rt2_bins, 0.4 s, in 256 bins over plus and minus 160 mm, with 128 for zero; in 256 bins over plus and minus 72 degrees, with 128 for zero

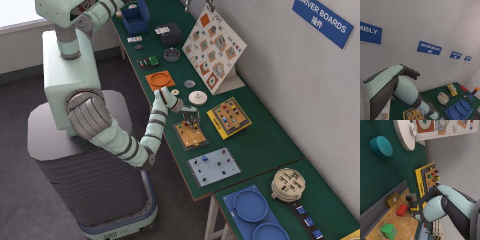R 456 -88 32, 12 -56 -82, 99 8 9, 5, tips 13 28 104, 13 53 105, 5 38 52. L 522 79 495, -9 -89 -44, -100 10 1, 81, tips 13 10 103, 18 -89 104, 3 -89 105. Base. Camera 142 -865 1056, 19 62 -76, 95 -31 -1

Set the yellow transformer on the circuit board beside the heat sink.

0 128 128 128 128 128 128 238 127 119 130 128 136 130 128 128 128 128 128 128 128 128 128 0 128 128 128 128 128 128 128 128 128 128 128 128
